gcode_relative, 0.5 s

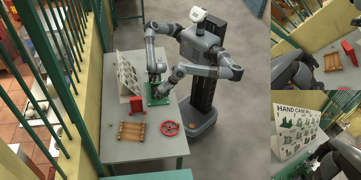R 493 -53 244, -1 -1 -100, -26 -96 1, 35, tips 17 21 123, 26 72 125, 6 72 124, -13 40 67. L 628 202 359, 0 0 -100, -93 37 0, 42, tips 17 -17 124, 26 -76 125, 6 -76 124, -13 -40 67. Base. Camera 1338 970 1547, -38 -57 -73, -78 62 -9

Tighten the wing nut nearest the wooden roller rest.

T1 G91 G1 X5.4 Y-3.8 Z-29.6 A0.0 B0.1 C0.2 S26.4
T1 M100 (thumb) -0.4 5.8 -0.1
T1 M100 (index) -0.3 -6.5 0.0
T1 M100 (middle) 0.0 -5.8 0.0
